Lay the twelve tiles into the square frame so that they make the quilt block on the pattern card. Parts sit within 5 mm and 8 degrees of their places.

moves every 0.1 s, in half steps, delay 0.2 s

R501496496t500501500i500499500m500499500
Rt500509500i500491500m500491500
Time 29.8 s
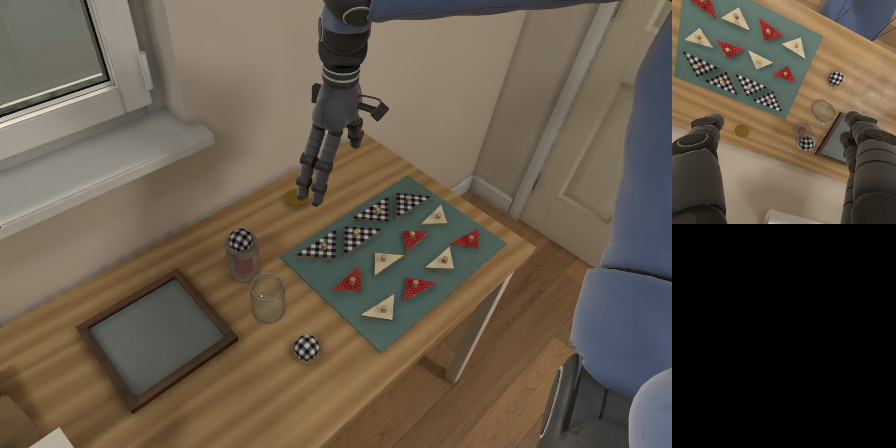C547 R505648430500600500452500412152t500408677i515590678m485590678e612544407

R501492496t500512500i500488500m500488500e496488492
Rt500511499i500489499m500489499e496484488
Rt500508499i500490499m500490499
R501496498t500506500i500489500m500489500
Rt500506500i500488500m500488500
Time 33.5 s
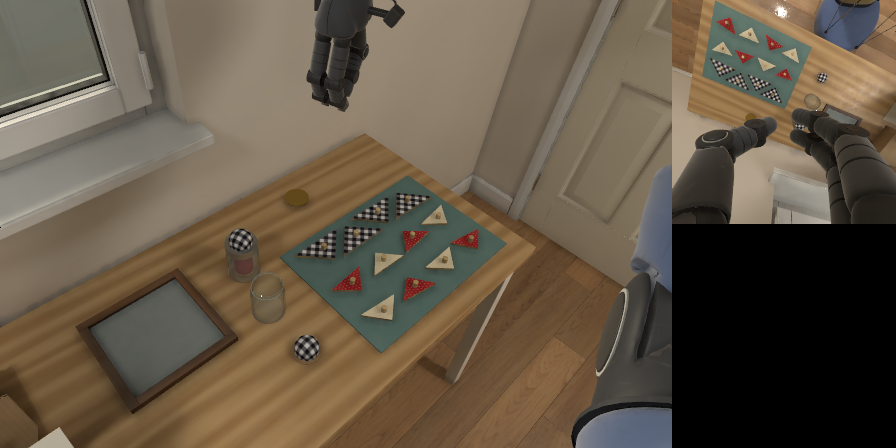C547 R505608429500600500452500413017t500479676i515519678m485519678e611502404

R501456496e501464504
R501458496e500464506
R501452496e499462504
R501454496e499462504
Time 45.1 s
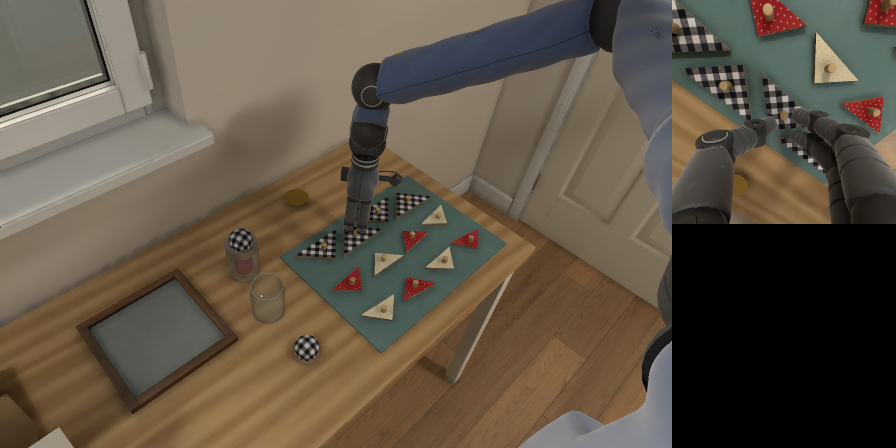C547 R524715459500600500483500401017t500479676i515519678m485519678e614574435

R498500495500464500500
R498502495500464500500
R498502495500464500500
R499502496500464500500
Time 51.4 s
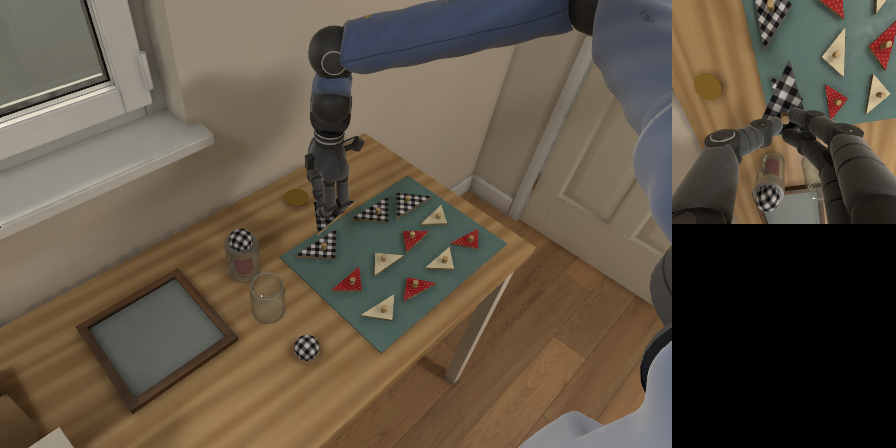C547 R501691448500600501549501413002t500487677i515514679m485509677e601568438

R406466447501482498500e406490504
R403476444500480500500e398486503
R401486443500480500500e393474497
R401490443500480500500e389474492
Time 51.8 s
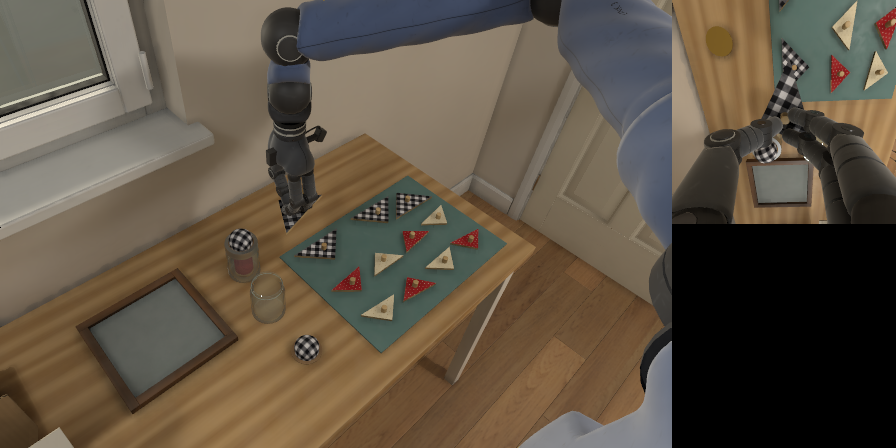C547 R481681438500600500560501420002t500487677i515514679m485509677e585565440

R403494444500480500500
R405498444500480500500
R405502444500482500500e388480476
R405508444500482500500e387476472
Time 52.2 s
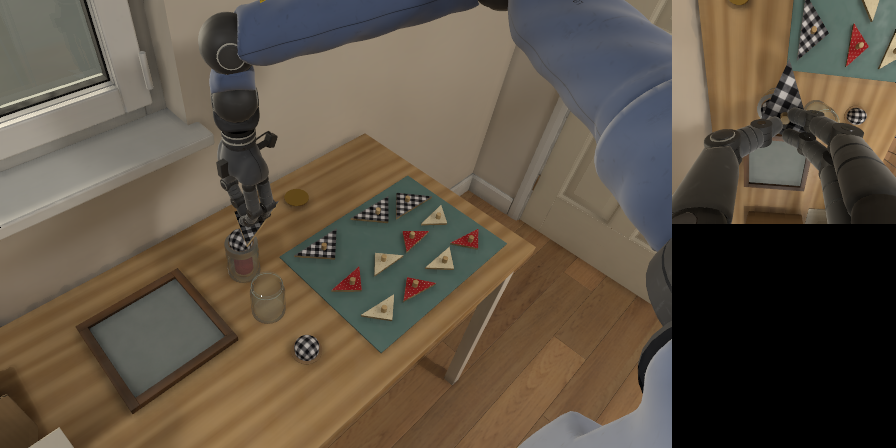C547 R460680427500600500571500430002t500487677i515514679m485509677e561561439

R402514446499480502500e396496471
R409526446499482502500e405520470
R414544448499482502500e406530466
R423558455501484503500
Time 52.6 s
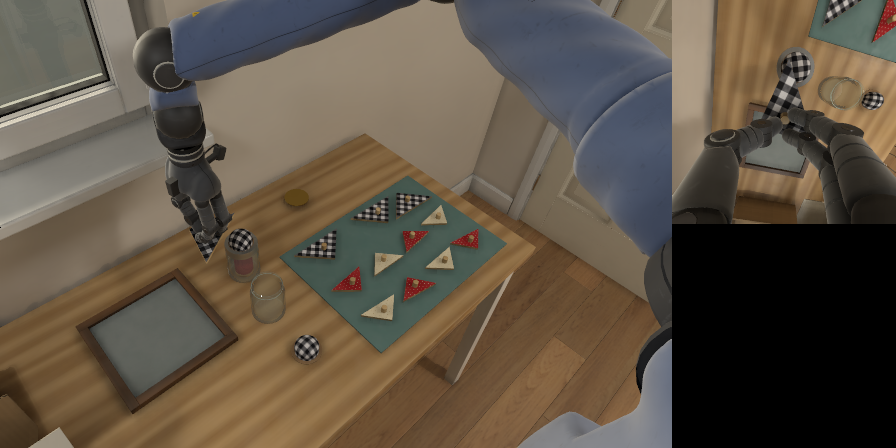C547 R440682417501600500580499441002t500487677i515514679m485509677e538558434

R433574460501486503500
R442582465501486503500
R452588469499488502500
R458586473501490503500e443552464
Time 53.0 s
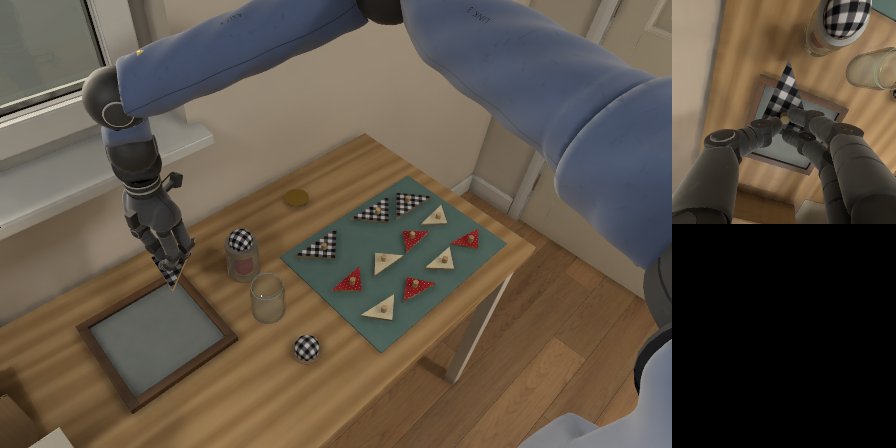C547 R422694408501600500587499450002t500487677i515514679m485509677e519565427

R474568483501494503500
R489546490
R499522497
R503504499
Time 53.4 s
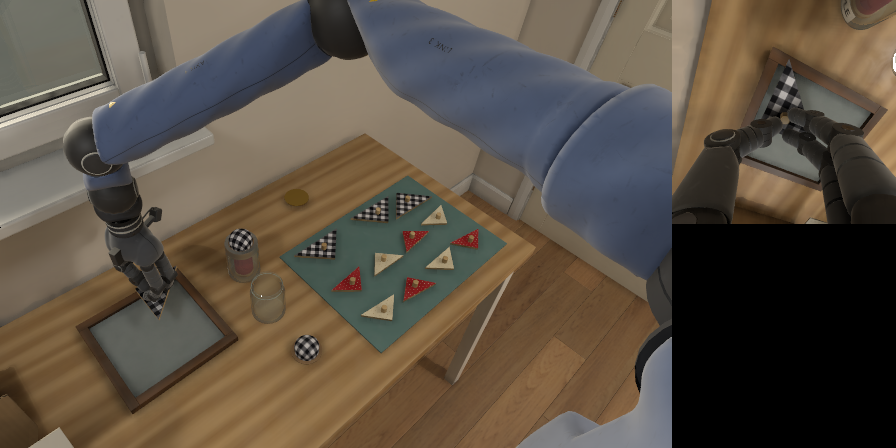C547 R413712403501600499590499457002t500487677i515514679m485509677e507574420

hold
hold
R499498497
hold
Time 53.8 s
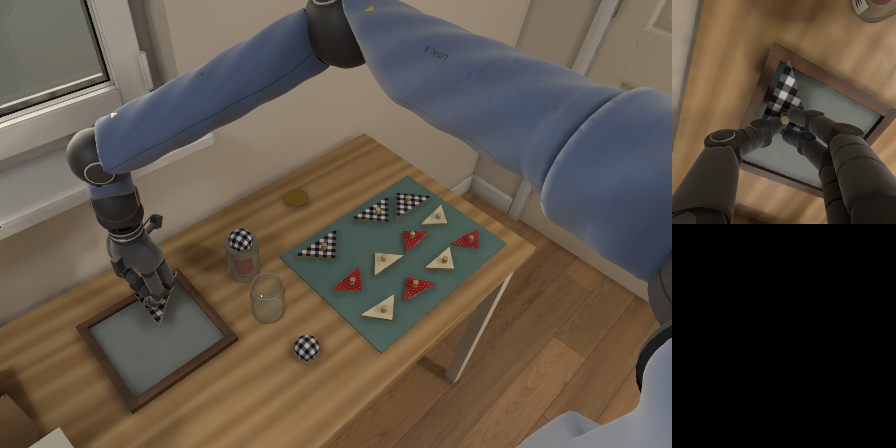C547 R413715403500600500590500457002t500487677i515514679m485509677e506576419

hold
hold
hold
hold
R503496499
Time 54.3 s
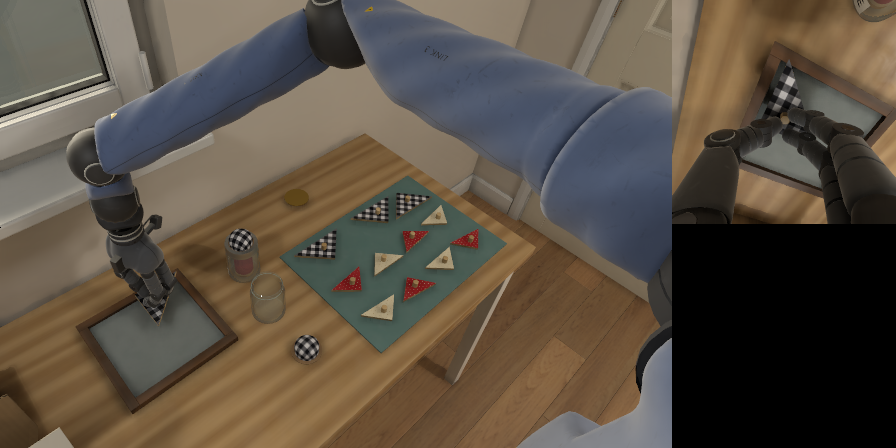C547 R412715403500600500590500457002t500487677i515514679m485509677e506577419

hold
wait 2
R496502499
R492506499500498500500
R490510499
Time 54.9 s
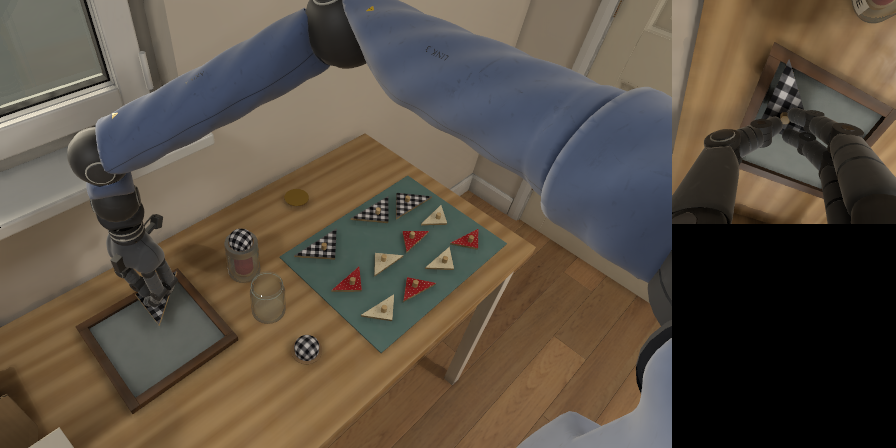C547 R413715403500600500590500457002t500487677i515514679m485509677e506577419

R490510499
R494510498
R499510497
R501512496
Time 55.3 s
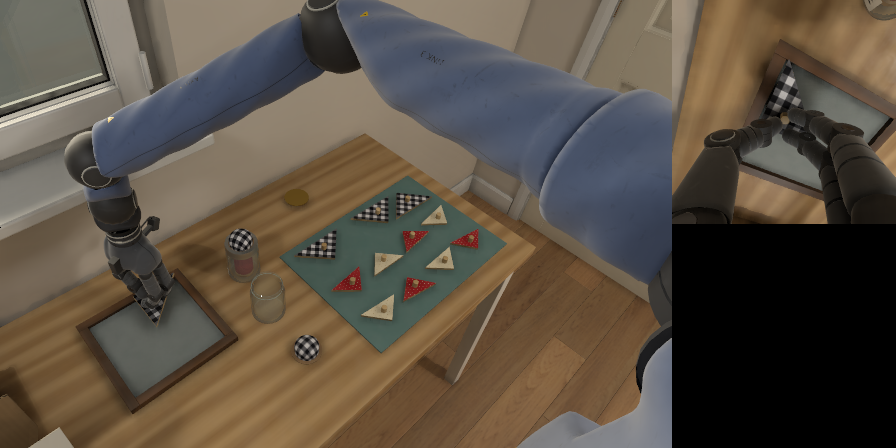C547 R411717403500600499591500458002t500487677i515514679m485509677e504578418

R501512496
R502508501
R501502503
R501502503
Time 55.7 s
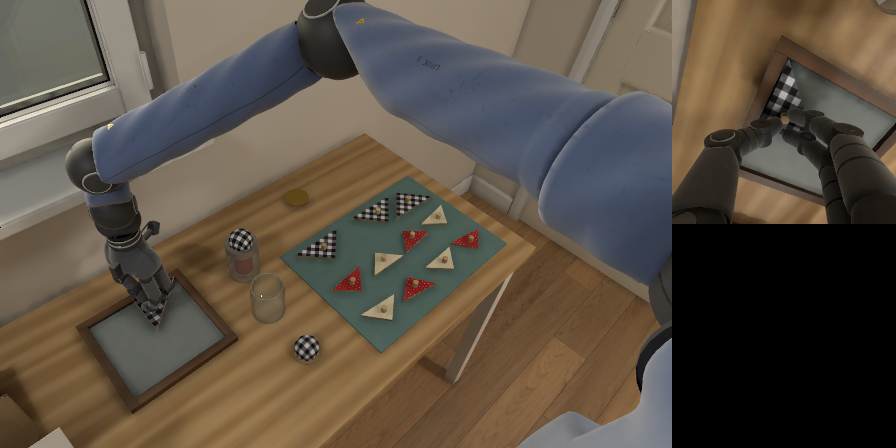C547 R410721403500600499591500458002t500487677i515514679m485509677e503580417

R500502500
R501502498
hold
hold
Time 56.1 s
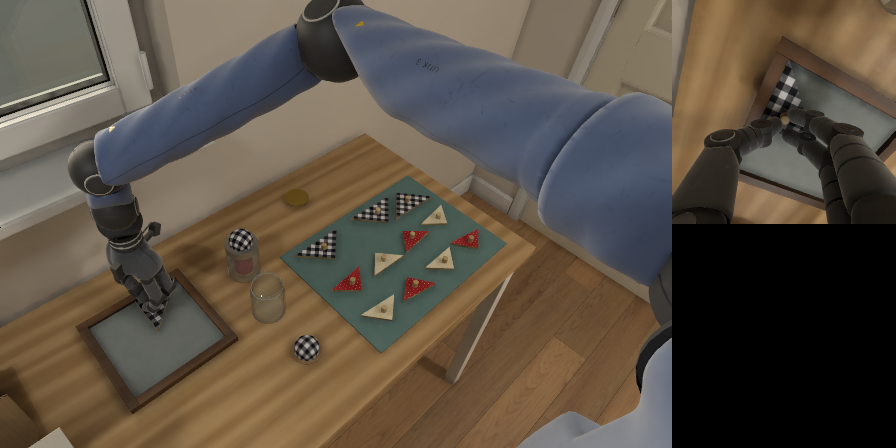C547 R410722404500600499591500458002t500487677i515514679m485509677e503581417

Rt500502499i500496499
Rt500501500i500499500
Rt500499500i500501500m500501500
Rt500498500i500502500m500503500
Rt500496500i500504500m500504500
Rt500495500i500505500m500505500
hold
Rt500497500i500504500
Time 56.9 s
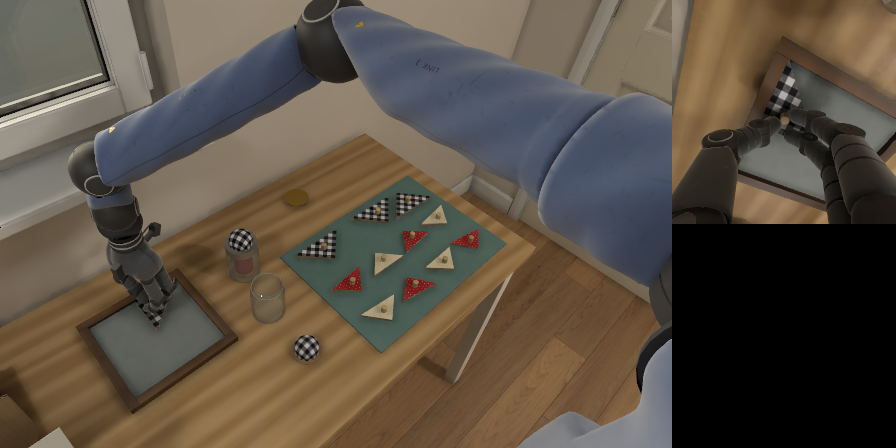C547 R410722404500600500591500458006t500484677i515516678m485511677e503581417

Rt500498500
Rt500498500
Ri500502500
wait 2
R503476497t500501500i500499500m500502501
R507454498t500502499i500498499m500501500
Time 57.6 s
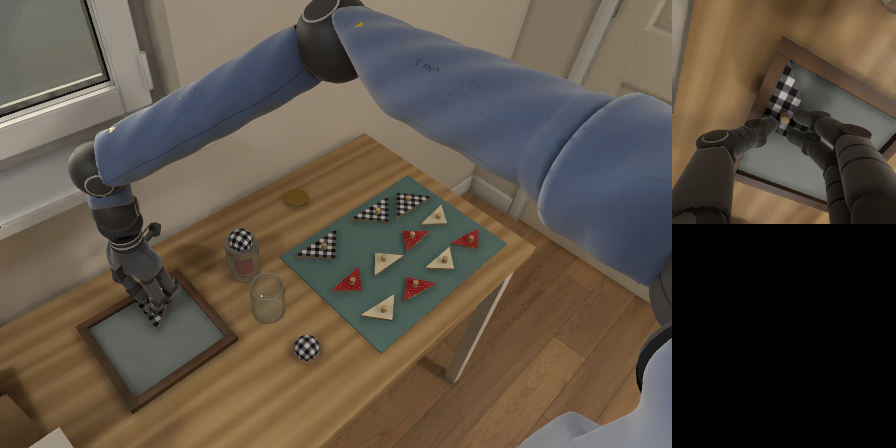C547 R410722404500600500591500458015t500480676i515521678m485514677e503581417

R524428498500498500500m500502500
R546416497500494500500t500499500i500499500m500503500
R561410500500492500500t500498501m500504501
R572410499501492498500e564442536
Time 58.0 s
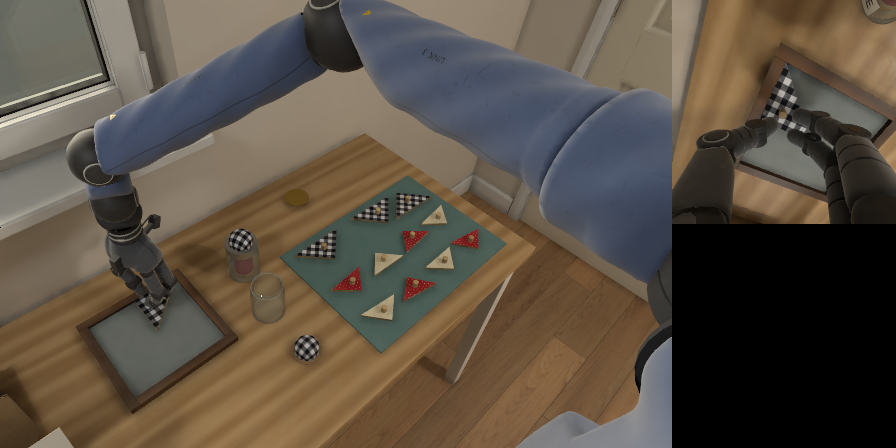C547 R412714404500600500591500458014t500481676i515520678m485515678e507576420

R574412500501490498500m500502500
R577416499499488497500
R583424499499488497500
R594432498499488497500
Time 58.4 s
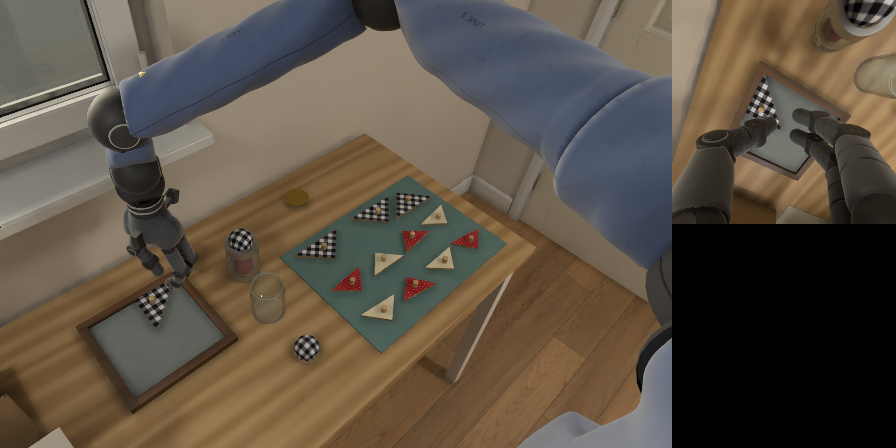C547 R426696404499600501593501464017t500479677i515520678m485519678e521564428

R602446499499488497500e591468531
R606458498499486497500
R609474497501486498500
R613488498501486498500
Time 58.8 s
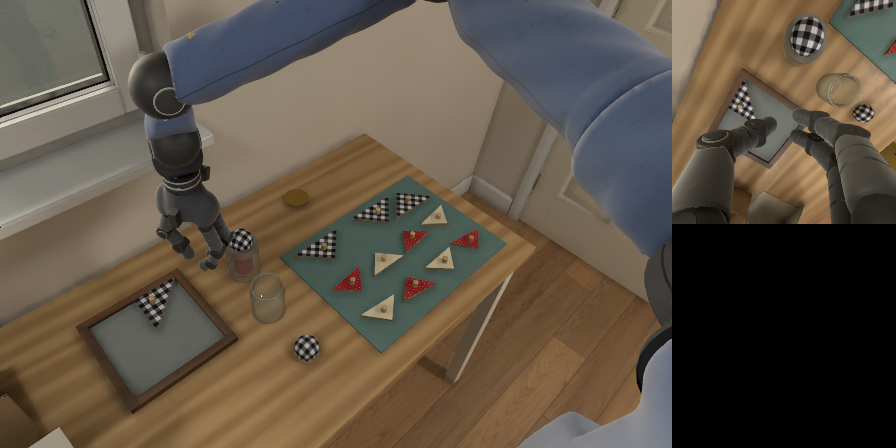C547 R445682403499600500596501472018t500479677i515520678m485520678e540556435

R615498497499486497500
R614504499499486497500e599510513
R613512498499486497500e600510511
R609518497501486498500e599516506
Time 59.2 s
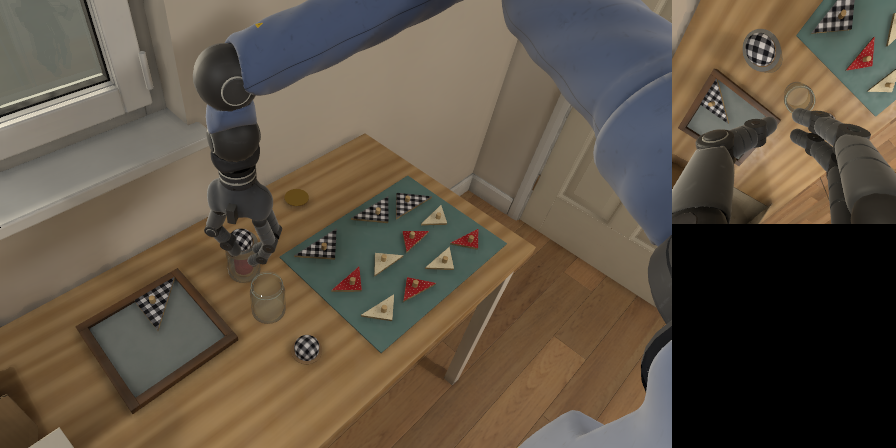C547 R468680403499600500598501482018t500479677i515520678m485520678e562555439

R607526496501486498500e598516504
R607538496501486498500
R602540499498488499500
R601552496498488499500
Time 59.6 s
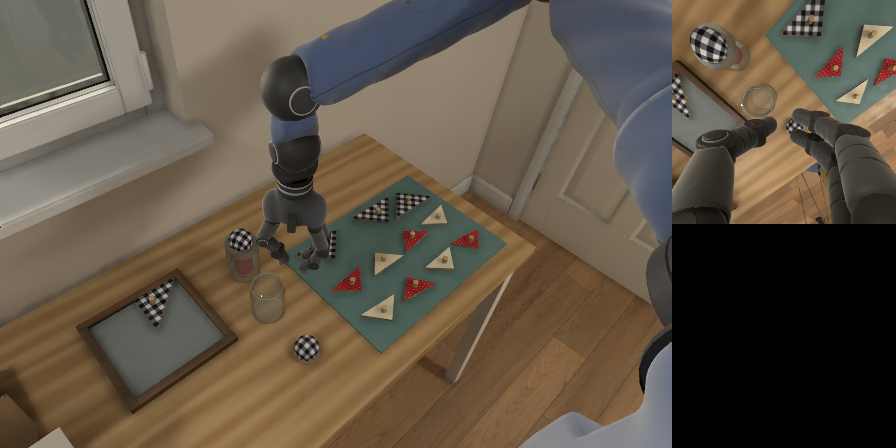C547 R491684402499600501600501492018t500479677i515520678m485520678e583558440

R598554498500488500500
R592556498500488500500
R590560497501490498500
R590562497500490500500e576518482
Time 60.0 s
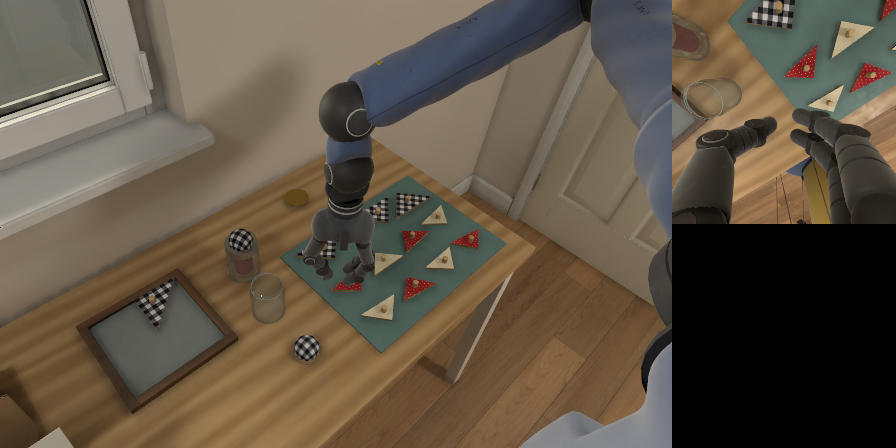C547 R512695402499600500600501502018t500479677i515520678m485520678e603564438

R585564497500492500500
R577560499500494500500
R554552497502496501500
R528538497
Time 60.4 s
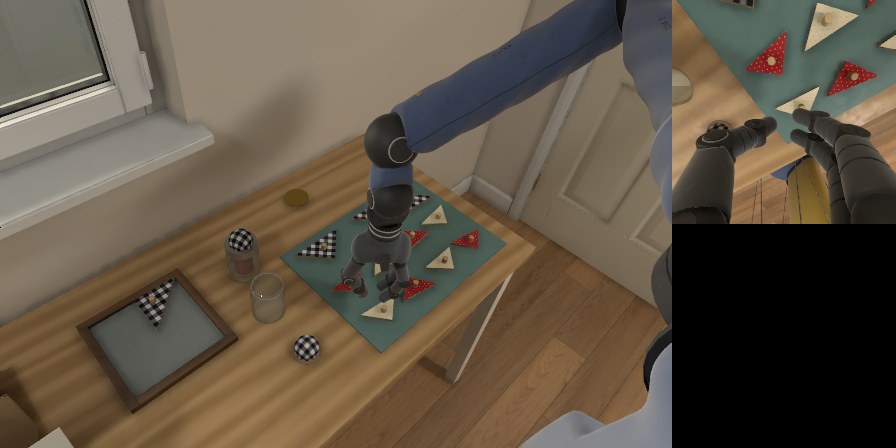C547 R530708401500600500600500509018t500479677i515520678m485520678e617568435

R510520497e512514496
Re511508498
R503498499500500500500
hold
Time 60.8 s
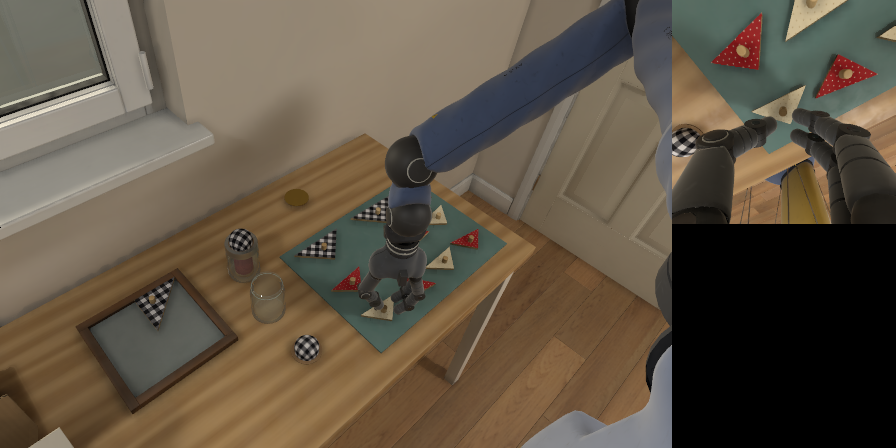C547 R538717401500600500599500511018t500479677i515520678m485520678e621571433

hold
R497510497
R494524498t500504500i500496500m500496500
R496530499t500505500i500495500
